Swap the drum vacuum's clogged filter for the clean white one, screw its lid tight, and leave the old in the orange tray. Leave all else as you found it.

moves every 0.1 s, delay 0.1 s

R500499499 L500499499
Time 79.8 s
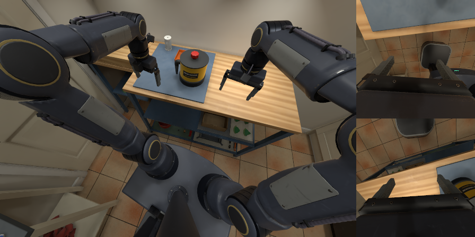C562 R562604335500600500412500547110e568533258 L464610359500600500588500453110e441532287

B502503500
B506512500
B511523500
B516535501
B521545501
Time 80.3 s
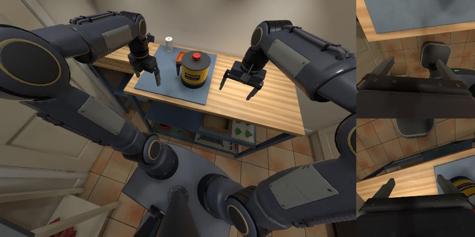C562 R562604336500600500412500547110e568533257 L464609360500600500588500453110e441532286

B524552501
B527557501
R499500500 B528558501
B529560501
B526556501
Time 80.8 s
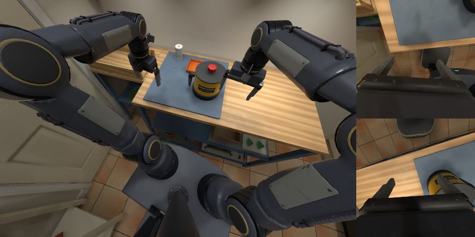C562 R562604335500600500412500547110e570533255 L464610359500600500588500453110e443532284

B524551501
B520543501
B517535500
B511524500
B506512500
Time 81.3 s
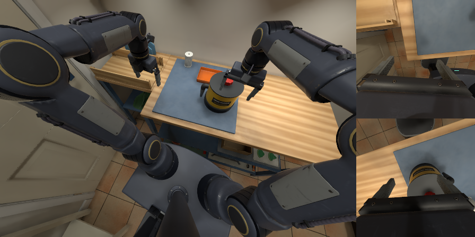C563 R562604335500600500412500547110e569533256 L464610359500600500588500453110e442532285

hold
hold
hold
hold
hold
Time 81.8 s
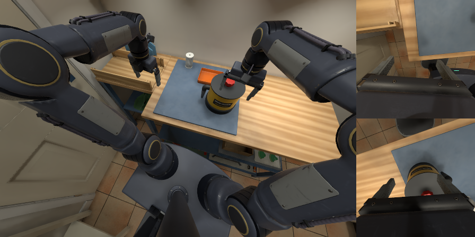C562 R562604335500600500412500547110e568533258 L464609359500600500588500453110e440532287

hold
hold
R501495504500516500460 L512488505503506498470
R501491510500533500500 L524477513507513496500
R501488515500546500500 L535471519509518494500
R501488518500553500500 L543471523510521492500
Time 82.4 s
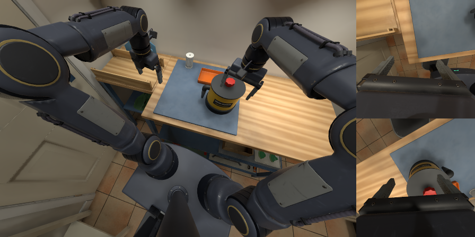C562 R562603337500600500425500566110e566533260 L469605362503600504584500445110e441532287

R501489521500557500500 L549477526510523491500
R501492521500556500500 L550485525509521490500
R501495522501556499500 L541493520507516492500
R501497522501556499500 L527498513505511494500
R501501522501556500500 L513500505
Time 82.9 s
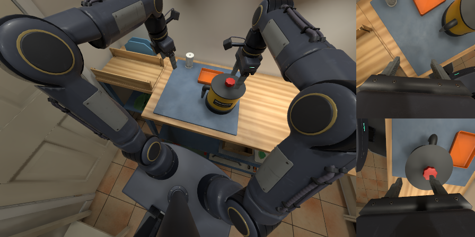C562 R563598348500600500515500599070e557538270 L492595375521597515559500419080e444532296

R502505521500556500500 L504499500501502499500
R502508521500557500500
R501509519500555500500
R501508514501544500500
R501506509501529500500
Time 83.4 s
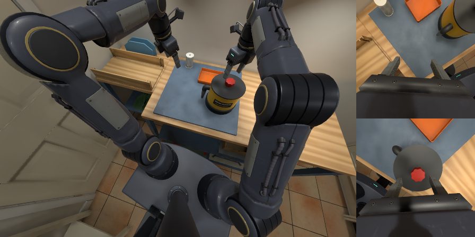C562 R563601360500600499592500540070e551546283 L495595376525596516554500416080e445533297

R501503504501515500500
hold
hold
hold
hold
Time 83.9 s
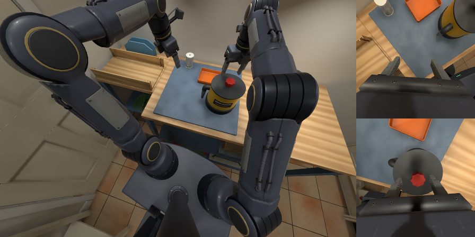C562 R563603363500600500599500513070e550549286 L495595376525596516554500416080e445533297

R500499498
R500498497 L501499498
R501498497
hold
L500499498
hold
R501501497
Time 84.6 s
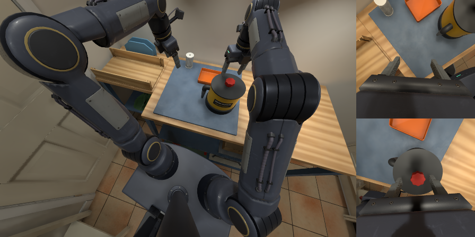C562 R563602363500600500599500513070e550548285 L495595376525596516554500416080e445533297

R504507491
R506514485
R505520488500500500500
R502524494500500500488
R501523499
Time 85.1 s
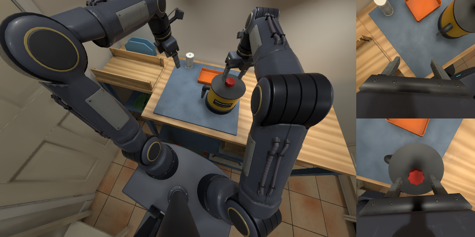C562 R565609359500600500599500513070e550546282 L495595376525596516554500416080e444533297

R500518499
R501509498
R500502498500500500500
hold
R500499499500500500472
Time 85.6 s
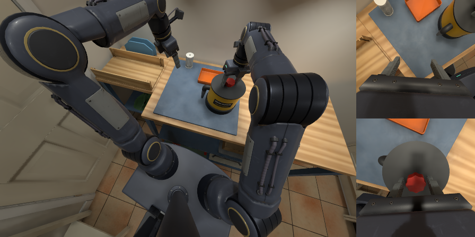C562 R565616359500600500599500513058e549546283 L495595376525596516554500416080e444533297

hold
hold
hold
R500499498500496500500
R500499498500478500500
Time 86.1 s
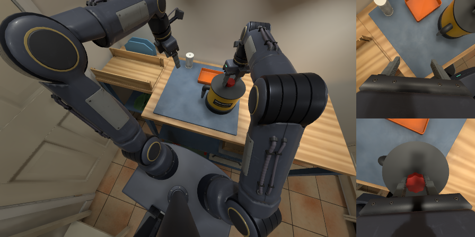C562 R565616359500600500599500514043e549546283 L495595376525596516554500416080e444533297

R500499498500458500500
R500499498500447500500
R500499499500444500500
R500499499500443500500
R500499499500443500500
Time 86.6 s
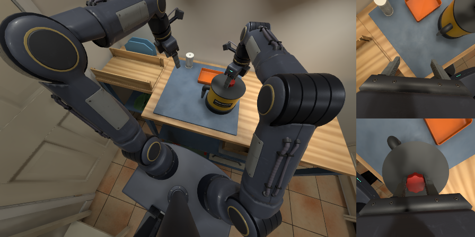C562 R565616359501600500566500575043e554545282 L495595376525596516554500416080e444533297

R500499499500443501500
R500499499500443501500
R500499499500444500500
R500499499500443500500
R500499499500444500500
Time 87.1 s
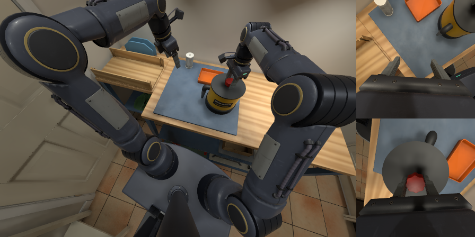C562 R565616359500600500469500595042e562545281 L495595376525596516554500416080e444533297

R500499499500443500500
R500499499500443500500
R500499499500444500500
R500499499500444500500
R500499499500444500500
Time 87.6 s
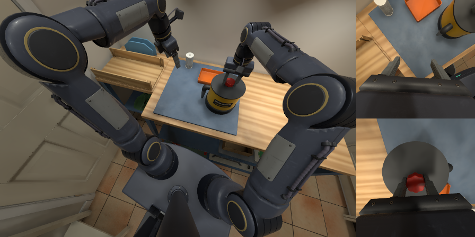C562 R565615359500600500401500513042e570546281 L495595376525596516554500416080e444533297

R500499499500443500500
R499499499500444500500
R499499499500443500500
R499499499500443500500e507504502
R499499499500445500500
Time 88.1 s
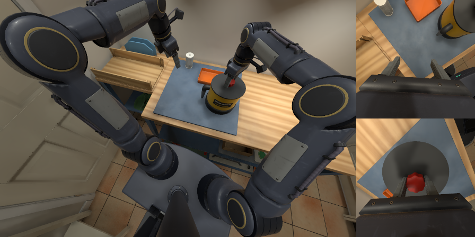C562 R565615359500600500432500427042e575548281 L495595376525596516554500416080e444532297

R499499499500444500500
R499499499500443500500
R499499499499442500500
R499499499499444500500
R499499499499443500500 L500499499
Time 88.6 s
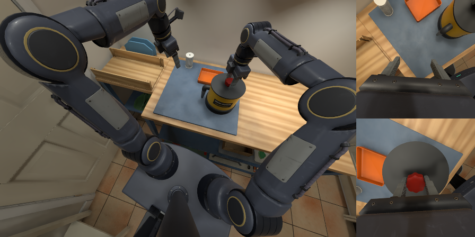C562 R565615359500600500527500404042e580550282 L495595376525596516554500416080e444533297

R499499498500445500500
R499499498500445500500
R499499498500444500500
R499499498500446500500
R499499498500460500500
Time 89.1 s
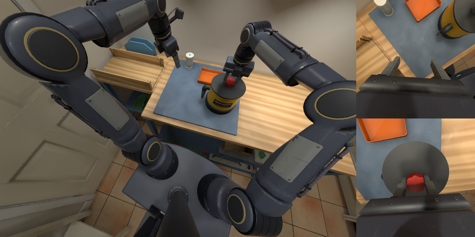C562 R565615359500600500596500473042e585553283 L495595376525596516554500416080e444533297

R499499498500475500500e507507504
R499500498499483500500e517518508
R499500498500487500516e523525511
R499499498500493500500
hold
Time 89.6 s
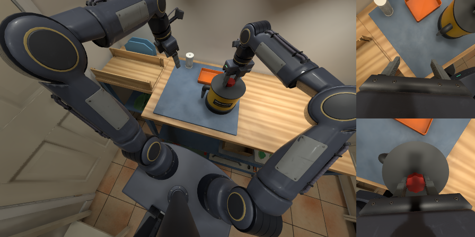C562 R565615359500600500597500523042e593561286 L495595376525596516554500416080e444532297

hold
R501500499
hold
hold
hold
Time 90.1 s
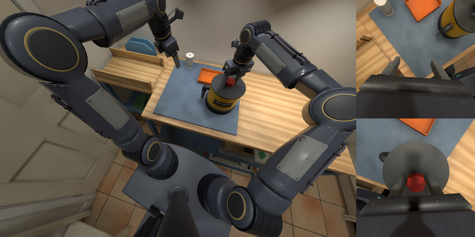C562 R565615359500600500597500524058e593561286 L495595376525596516554500416080e444533297

R500499498500522500500
R500499499500544500500
R500499499500555500500e496496499
R500499499500556500500
R500500498500557500500
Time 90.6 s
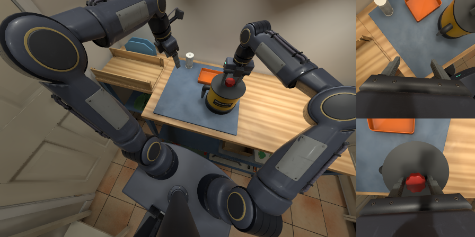C562 R565615359500600499597500474058e592559285 L495595376525596516554500416080e444532297

R500499499501557500500
R500499499500556500500
R500499499500557500500
R500500498500556500500
R500499498500556500500
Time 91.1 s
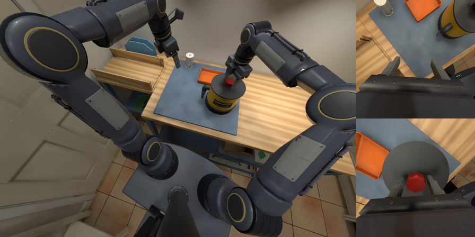C562 R565615359499600500526500404058e588555284 L495596376525596516554500416080e444533297

R500499499500556500500
R500499499500558500500
R500499499500558500500e492496499
R500499499500558500500
R501499499500556500500
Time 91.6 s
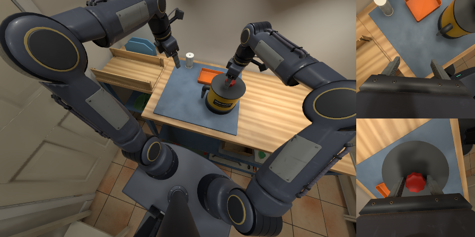C562 R565615359499600500430500428058e583552282 L495595376525596516554500416080e444532297

R500499498500557500500
R500499498500557500500
R500499499500557500500
R501499499500557500500
R500500499500557500500
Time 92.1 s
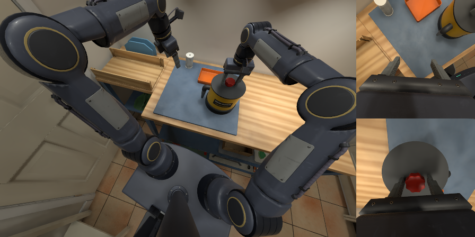C562 R565615359500600500403500522058e577549281 L495595376525596516554500416080e444532297

R500500498500557500500
R500499498500557500500
R501499499500556500500e492498501
R501499499500556500500
R501500499500557500500
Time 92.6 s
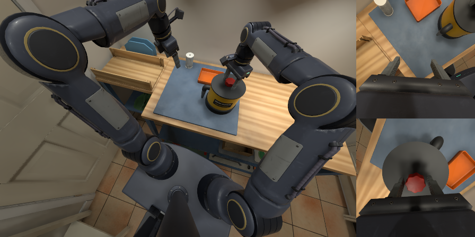C562 R565615359500600500469500595058e572547281 L495595376525596516554500416080e445533297

R500499498500558500500
R500499498500557500500
R500499498500556500500
R500500499500557499500
R500499499500555499500
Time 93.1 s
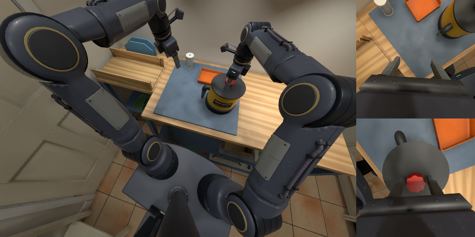C562 R565615359500600500566500575058e565545281 L495596376525596516554500416080e444533297

R500499499500546500500
R501499498501533500500
R501500498500518500500
hold
hold
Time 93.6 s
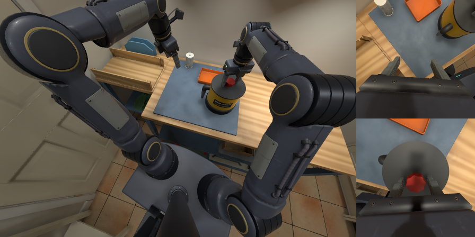C562 R565615359500600499599500513058e560545282 L495596376525596516554500416080e445533297

R500499499501500500472
hold
hold
hold
hold
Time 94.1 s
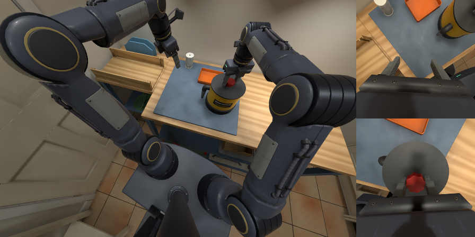C562 R565615359500600500599500513044e560545281 L495596376525596516554500416080e444532297

hold
R500499498500496500500
R500499498500478500500
R500499498500458500500
R500499498500447500500
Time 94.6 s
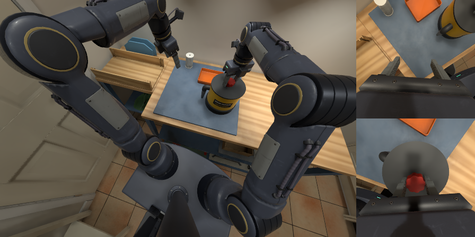C562 R565615359500600500594500533043e561545281 L495596376525596516554500416080e444532297

R500499499500443500500
R500499499500443500500
R500499499500444500500
R500499499500443500500e516505501
R500499499500444500500
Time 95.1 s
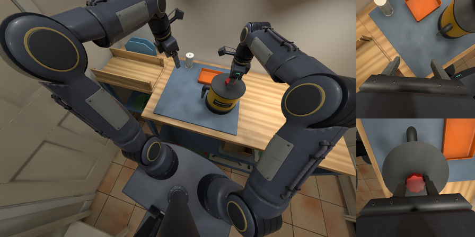C562 R565615359500600500520500598043e567546281 L495595376525596516554500416080e444532297

R500499499500444500500
R500499499500444500500
R500499499500444500500
R500499499500444500500
R500499499499443501500
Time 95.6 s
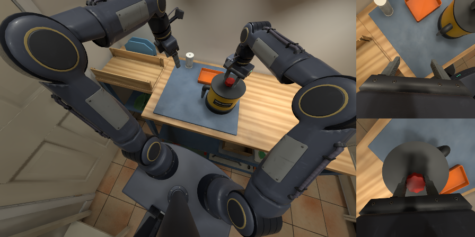C562 R565615359501600501420500560043e575548281 L495595376525596516554500416080e444533297

R500499499499444501500
R500499499500444500500
R499499499500444500500
R499499499500443500500
R499499499500444500500
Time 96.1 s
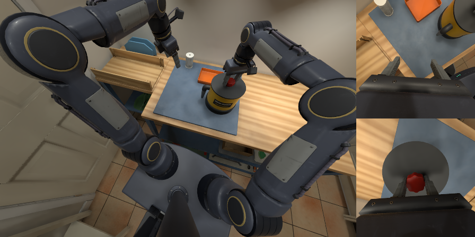C562 R565615359500600500404500472042e580550282 L495595376525596516554500416080e444533297

R499499499500442500500
R499499499500444500500
R499499499500443501500e512509504
R499499499500443501500
R499499499500443501500
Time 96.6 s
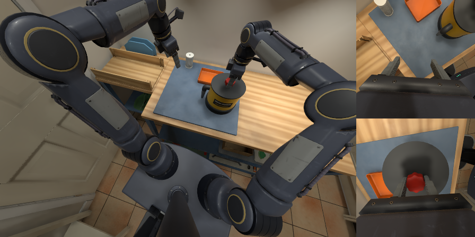C562 R565615359500600500487500401042e586554283 L495595376525596516554500416080e444533297

R499499499500444500500
R499499499500444500500
R499499499499444500500
R499499499499445500500
R499499499499444500500
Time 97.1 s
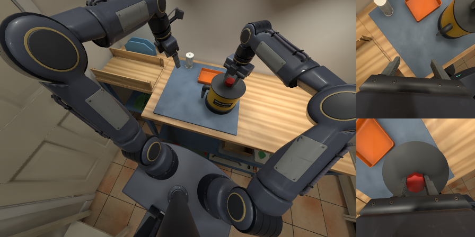C562 R565615359500600500571500430042e589557284 L495595376525596516554500416080e444532297

R499499499499444500500e508511505
R500499499499445500500
R500499499499455500500
R500499499499467500516
R500499499499483500500
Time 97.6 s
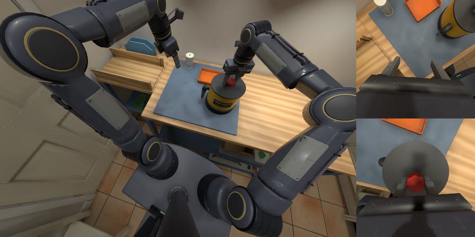C562 R565615359500600500599500514042e593561286 L495595376525596516554500416080e444533297

hold
R499499499500499500500
R499500498
hold
hold
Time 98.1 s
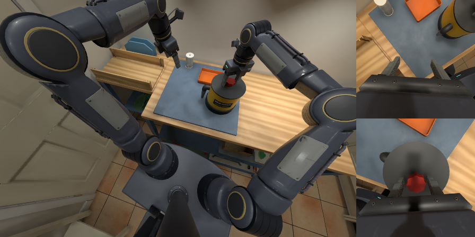C562 R565615359500600500597500524058e593561286 L495595376525596516554500416080e444533297

hold
R500500499500522500500
R500500499500544500500
R500499498500555500500
R500498498500557500500
R500499499500557500500e494495499
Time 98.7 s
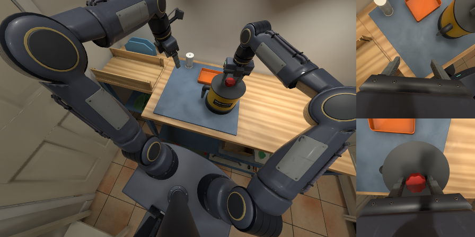C562 R565615359500600500597500474058e592559285 L495595376525596516554500416080e444533297

R501499499500557500500
R500499499500557500500
R500499498500557500500
R500500498500557500500
R500499499500557500500
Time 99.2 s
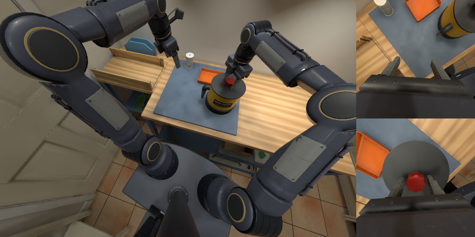C562 R565615359499600500527500404058e588555284 L495595376525596516554500416080e444532297

R500499499500558500500
R500499499500558500500
R500499499500557500500e493497500
R500499499500557500500
R501499498500556500500
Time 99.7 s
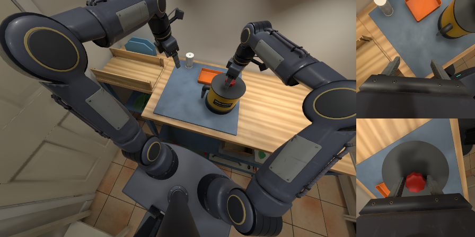C562 R565615359500600500431500428058e583552282 L495595376525596516554500416080e444532297

R500499498500557500500
R500499499500557500500
R500500499500557500500
R501499499500556500500
R501499498500557500500
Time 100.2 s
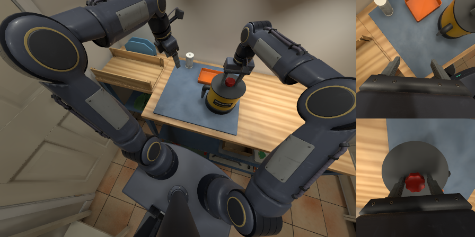C562 R565615359500600500402500522058e578549282 L495595376525596516554500416080e444533297

R500499498500558500500
R500500498500557500500
R500500499500556500500
R500499499500556500500
R500499499500557500500
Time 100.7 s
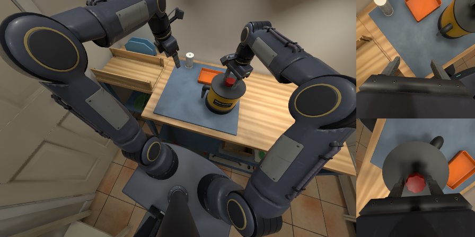C562 R565615359500600500469500595058e572547281 L495595376525596516554500416080e444533297

R500499499500556500500
R500500498500558500500e491499501
R500499498500558500500
R501499498500558499500
R501499499500554499500
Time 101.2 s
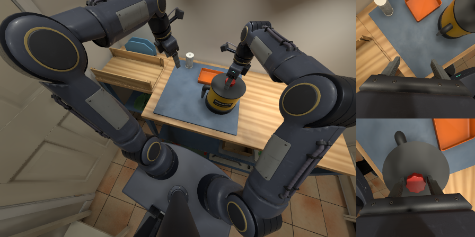C562 R565615359500600499566500575058e566546281 L495595376525596516554500416080e444532297

R500499499500546500500
R500499499501533500500
R500500498501517500500
R501500498500505500500
hold
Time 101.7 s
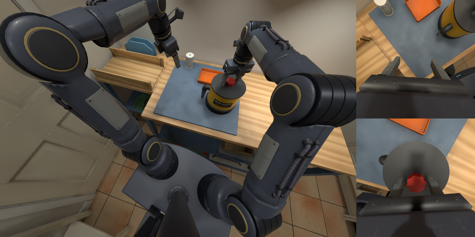C562 R565615359500600500599500514058e561545281 L495595376525596516554500416080e445532297

R500499499500500500472
hold
hold
hold
hold
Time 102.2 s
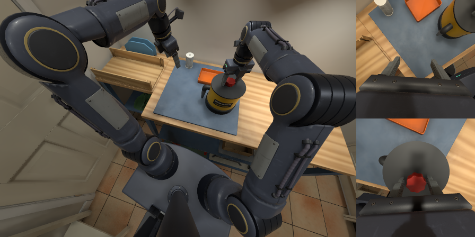C562 R565615359500600500599500513050e561545281 L495595376525596516554500416080e445532297

hold
R500499499500496500500
R500499499500478500500
R500499499500458500500
R500499499500447500500
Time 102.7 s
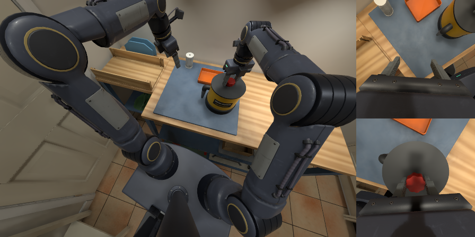C562 R565615359500600500597500525044e561545282 L495595376525596516554500416080e444532297

R500499499500445500500
R500499499500443500500
R500499499500443500500
R500499499500444500500
R500499499500444501500
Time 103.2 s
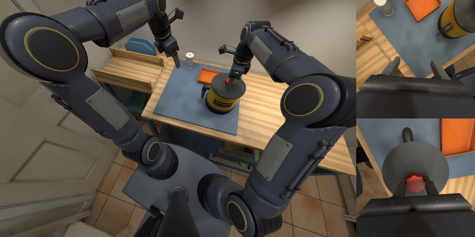C562 R565615359501600500530500595044e568546281 L495595376525596516554500416080e444532297

R500499499500443501500
R500499499500444500500e515505502
R500499499500443500500
R500499499500443500500
R500499499499443500500
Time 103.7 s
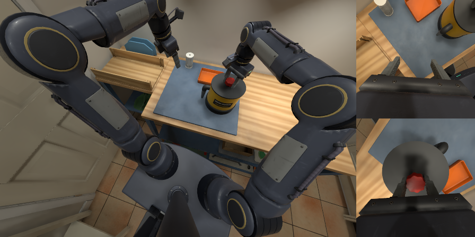C562 R565615359501600501434500575044e575547281 L495595376525596516554500416080e444533297

R500499499499444500500
R500499499499443500500
R499499499499444500500
R499499499500444500500
R499499499500444500500
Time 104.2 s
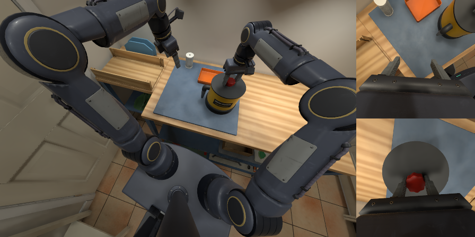C562 R565615359500600500402500481043e580550282 L495595376525596516554500416080e444533297

R499499499500444500500
R499499499500443500500
R499499499500443500500
R499499499500443500500
R500499499500443500500e511510505
